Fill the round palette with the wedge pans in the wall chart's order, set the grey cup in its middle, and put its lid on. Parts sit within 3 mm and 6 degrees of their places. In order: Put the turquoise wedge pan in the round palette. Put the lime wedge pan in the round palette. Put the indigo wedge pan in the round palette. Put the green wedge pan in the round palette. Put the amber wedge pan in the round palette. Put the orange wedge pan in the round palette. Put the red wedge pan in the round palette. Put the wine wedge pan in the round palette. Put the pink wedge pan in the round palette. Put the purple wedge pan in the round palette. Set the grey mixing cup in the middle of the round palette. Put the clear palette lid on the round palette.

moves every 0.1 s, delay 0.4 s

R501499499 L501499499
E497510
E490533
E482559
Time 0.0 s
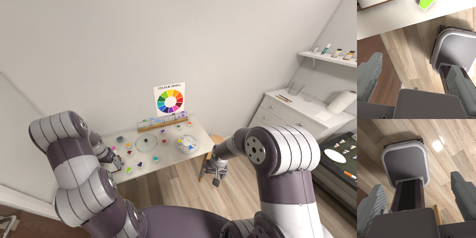C542 R541666321500600500600500491094e546550285 L399669333500600499600500491094e426556299 E506541

E478573
E480564
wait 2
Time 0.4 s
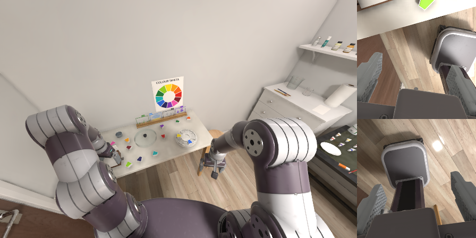C546 R540665323500600500600500493094e544549287 L397667332500600499600499493094e424555298 E505545

hold
hold
hold
hold
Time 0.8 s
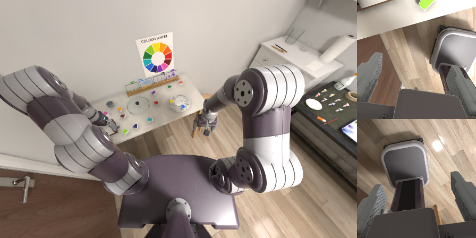C560 R532660329500600500600500501094e540544293 L390663327501600499600499501094e419550295 E500560

hold
B503500501
B512498506
B525495513
R501501503 B539493520
B550492525
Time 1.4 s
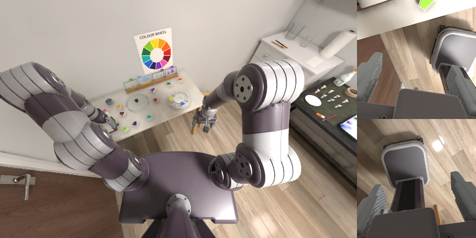C561 R532660329500600500600500501094e540544293 L389663326501600499600499501094e419550295 E500560

B557491528
B559491529
B558491529
B552492526
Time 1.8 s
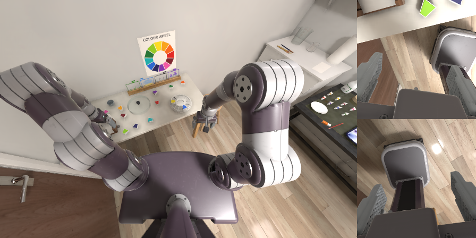C560 R532660330500600500600500501094e540544293 L389662328501600500600499501094e419550296 E500560

B542493521
B530495515
B516497508
hold
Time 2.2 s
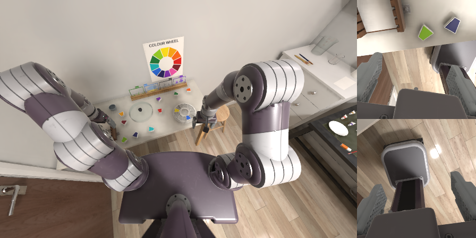C561 R532660329500600500600500501094e539544289 L389663326500600499600500501094e419550292 E500560

hold
hold
hold
hold
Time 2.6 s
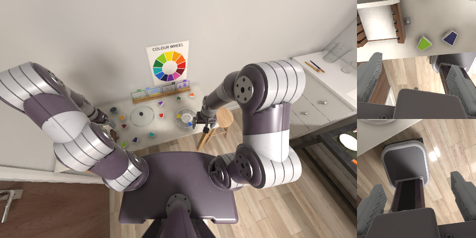C561 R532660327500600499600500501094e539544290 L389663325500600499600500501094e419550293 E500560

hold
hold
hold
hold
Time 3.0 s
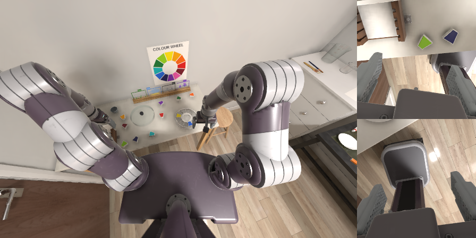C561 R532660329500600500600500501094e540544294 L389663327501600500600499501094e419550296 E500560

R501502499 L501501499
R501508500e500508500 L501507500e500508500
R501515500e500516499 L501515500e500516500
R501521499e500521500 L501522499e500522500
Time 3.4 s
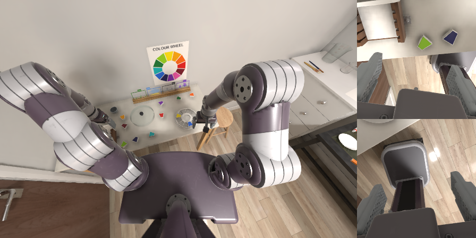C561 R532660329500600500600500501094e540544293 L389663326501600499600499501094e419550295 E500560

R501526499e499524504 L501526499e498524502
R500525499e499524503 L500524499e499523501
R500522499e500522500 L501521499e500522500
R501521499e500521499 L501520499e500522500
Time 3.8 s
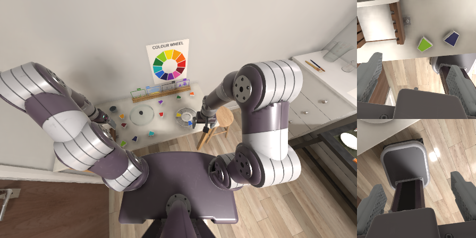C561 R532661329500600500600500501094e539543294 L389663326501600499600499501094e419549296 E500560

R501520499e500521499 L501520499e500521500
R501520499e500521500 L501520499e500521500
R501520499e500521500 L501520499e500521500
R501519499e500520499 L500519499e501521499
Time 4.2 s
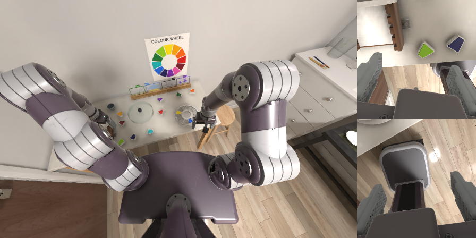C561 R532662329500600500600500501094e539544295 L389664326501600499600499501094e418550296 E500560

R501515499e501518495 L501515499e502518497
R501508499e501512495 L501508499e503512497
R501502499 L501501499
hold
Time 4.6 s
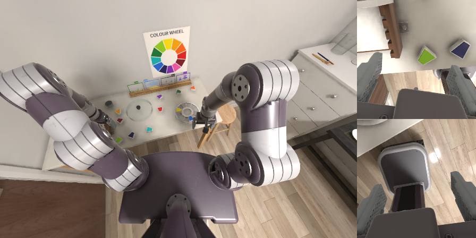C561 R532662329500600500600500501094e539544295 L389664327501600499600499501094e418550296 E500560

hold
hold
R499500499500500500466
R493502500
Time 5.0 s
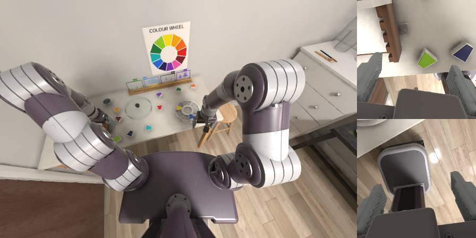C561 R532660329500600500600500501094e540544293 L389662327500600499600500501094e419550295 E500560

R484504502
R469507504500501500500
R454509506
R442512507501502501500
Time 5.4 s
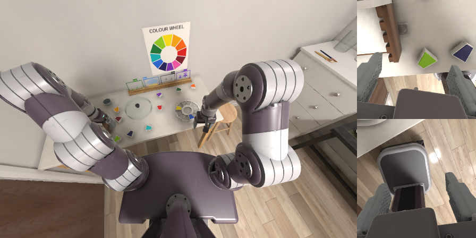C561 R531660329500600500600500501065e539544293 L389663327501600499600499501094e419550295 E500560

R436514508
R433515508500502501500
R432515508500502501500
R432515508500502502500
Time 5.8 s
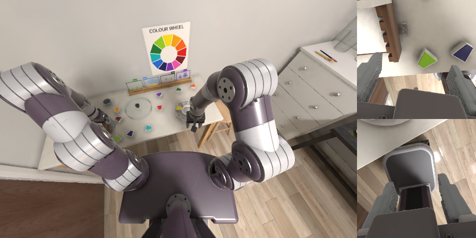C561 R516664331501600500600499500060e532547297 L389663327500600499600500501094e419550295 E500560

R432515508500502502500
R433515508500502502500
R434514508501502502500
R442513508
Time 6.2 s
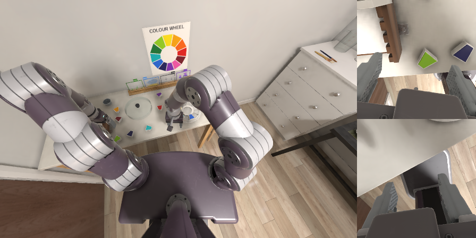C561 R487670334502600500600498497060e515556302 L389663326500600499600500501094e419550295 E500560

R452510506501501502500
R467507504500501501500
R480504502500501501500
R492501501
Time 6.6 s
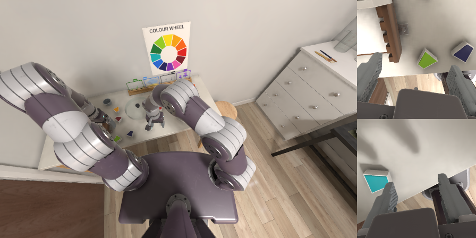C561 R459676337501600500600499494060e499569305 L390663326500600499600500501094e420550295 E500560

R498499500
hold
hold
hold
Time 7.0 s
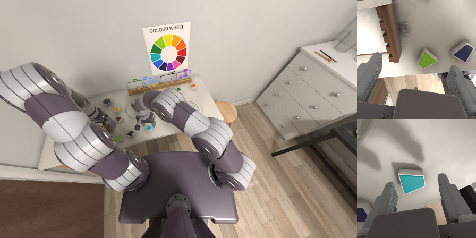C561 R447679338501600500600499493060e491579306 L390663326500600499600500501094e420550295 E500560

hold
R502499499
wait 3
R499504498
R498509497
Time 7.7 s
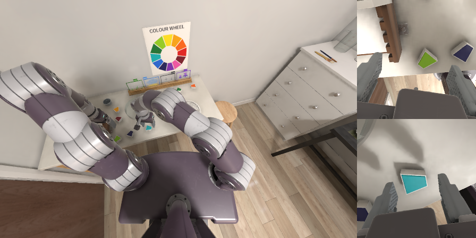C561 R447679338500600500600500493060e490579306 L390663326501600499600499501094e420550295 E500560

R498513497
R499514498
R500512498
R501508499
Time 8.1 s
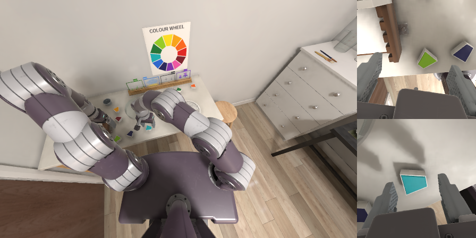C561 R446680338500600500600500493060e490579306 L390663326501600499600499501094e420550295 E500560

R501504499
hold
hold
R501499499500500500474
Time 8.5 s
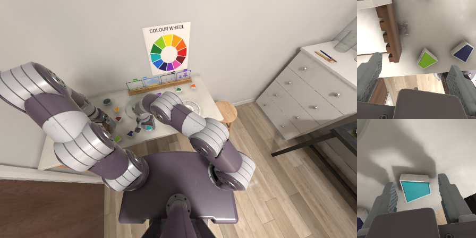C561 R446686338500600500600500493060e488584307 L390663326501600499600499501094e420550295 E500560

hold
hold
hold
hold
R501499499501500501494
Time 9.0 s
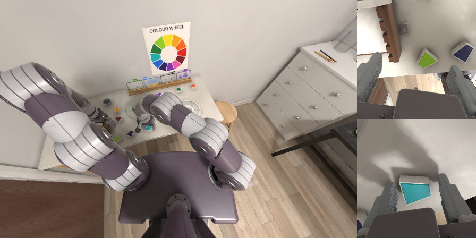C561 R446687338500600500600500493055e488584307 L390663326501600499600499501094e420550295 E500560

hold
R501499499500500500500
hold
hold
R501491499 L501500498500504500466
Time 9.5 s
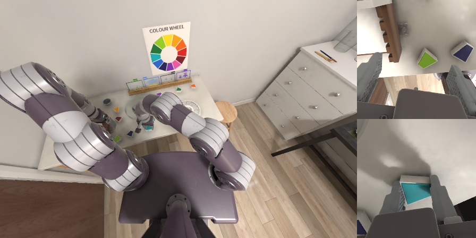C561 R446687338500600500600501493038e488584307 L390663326501600499600499501094e420550295 E500560

R502483500500499500500 L502502497501510501500
R507478501500496500500 L503504496501520501500
R516477504500490500500 L504506495500529500500
R531482508500481500500 L505508493500535500500
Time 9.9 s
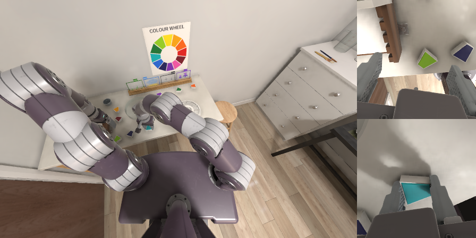C561 R446687338500600500600500493038e488584307 L390663326501600499600499501093e420550295 E500560

R544488513500472499500 L505510493500539501500
R555494516500465499500 L505510493500540501500
R561497518500460499500 L505510493500541500500
R563499519500458499500 L505510492500541500500
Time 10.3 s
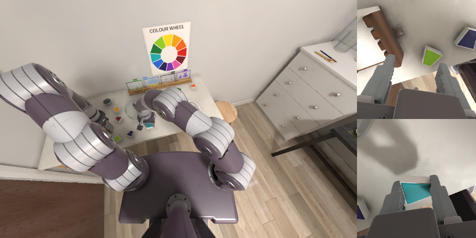C561 R450678339499600500600501503038e492577306 L391665325500600500595500468060e419551295 E500560

R564499519500458499500 L506510492500541500500
R564501519500458499500 L505510492500541501500
R562502518501460499500 L505510492500541501500
R555505516501465499500 L505510493500541500500
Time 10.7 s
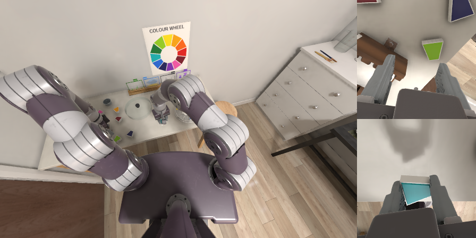C561 R473676347499600500585501553038e503569310 L392670322500600500560500420060e418552296 E500560

R545506513501471499500 L505509493500540500500
R531505509500479499500 L504508493500535500500
R520504505500487499500 L503507494500529501500
R510502502 L502504496500520501500
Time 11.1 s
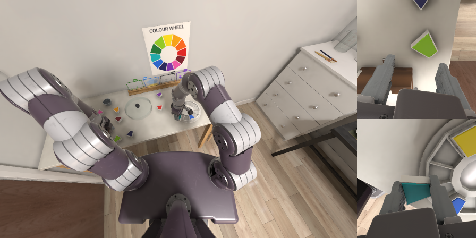C561 R498677356499600500541501591038e518566316 L394675319500600500504500400060e417554296 E500560

L502502497500512500500
hold
L501500499500502500500
R501499499500499500500 L501499499
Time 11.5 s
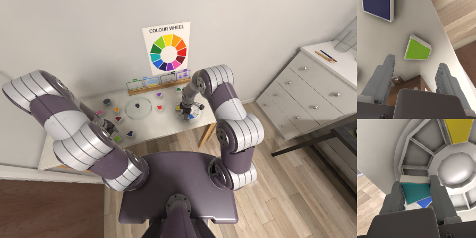C561 R510679360500600500515500599038e525567320 L396679317500600500457500410060e415556297 E500560

hold
hold
hold
hold
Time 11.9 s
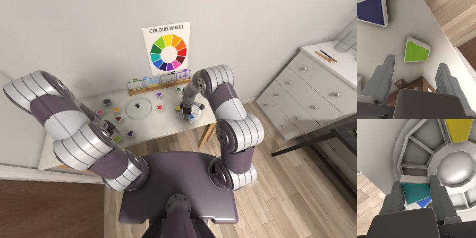C561 R510679360500600500515500599038e525567320 L396679317500600500450500413060e415557297 E500560

L501498499
hold
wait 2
R500500499 L503502498
R498501499500501500500 L504505497
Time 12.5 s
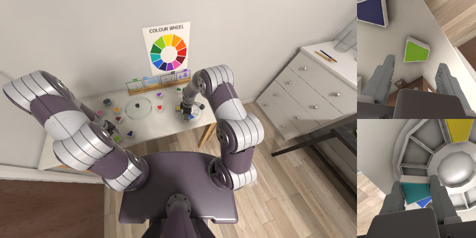C561 R510679360500600500514500599038e525567320 L396679316500600500450500413060e415557297 E500560

R498502499 L504508497
R498503499 L502510498501499500500
R499506499 L501511499
R500508499 L501511499
R501509499 L501510499
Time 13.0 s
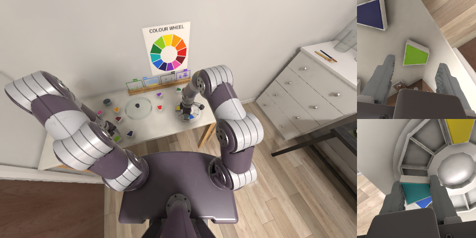C561 R509679360500600500515500599038e525567320 L397681316500600499450500413060e415557298 E500560

R501508499 L501508500
R501506499 L501507499
R501504499 L500505499
R501502499 L500503499
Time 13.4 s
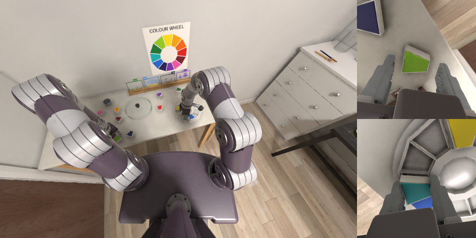C561 R509683360500600500515500599038e524569321 L397686316500600500451500413060e413561299 E500560

hold
hold
R501501499500500500510 L501499500500500500474
R501501499500501500508
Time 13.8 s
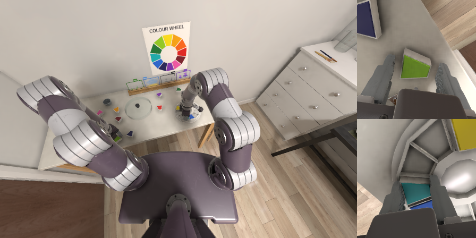C561 R509685360500600500515500599038e524571323 L397689316500600500451500413060e411564301 E500560

hold
hold
hold
L501499499500500500494
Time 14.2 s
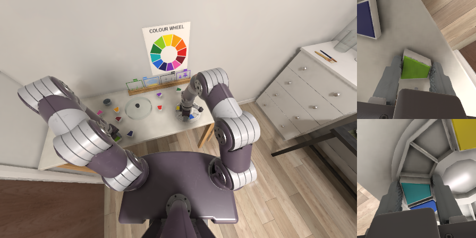C561 R509685360500600500515500599048e524571323 L397689316500600500451500413038e411564301 E500560

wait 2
R501493499 L501488499
R502487499 L502477499
R507482498501501501500 L508468502500496501500
R515482495500504501500 L516465506500490500500
R528487492500508500500 L530468514500480499500
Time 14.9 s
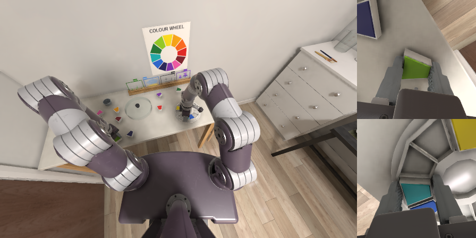C561 R509686359500600500516500599046e524572323 L397689316500600500451500413038e411564301 E500560

R540493488500512500500 L543475521500471499500
R550497486500515500500 L554486526500464499500
R555498484499517500500 L560494530500460499500
R557499483499517499500 L562499530500458499500
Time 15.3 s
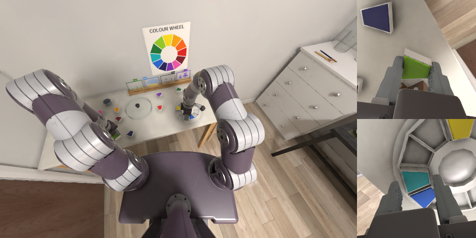C561 R512679359499600500518500598046e527566320 L400677317499600500457500410038e419555297 E500560

R557500482500517499500 L562500531501458498500
R557500482500517499500 L562500530502458498500
R557499482500518499500 L562499530501458498500
R557499483500518499500 L562499530501458498500
